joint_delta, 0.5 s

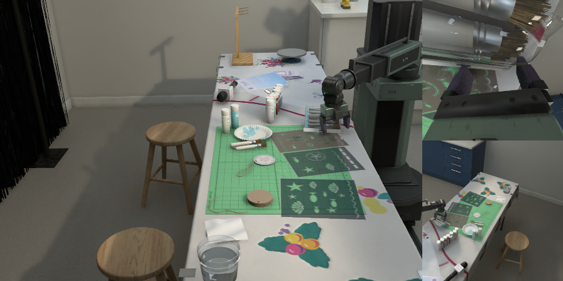R joints 43 101 101 3 -98 -56, 480 -382 765, -7 13 -99, -23 96 14, 85. Torso joints 475. Base. Camera 2231 -740 1551, -90 -8 -43, -6 100 -5

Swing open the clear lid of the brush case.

R506503503512489492492 B500500500
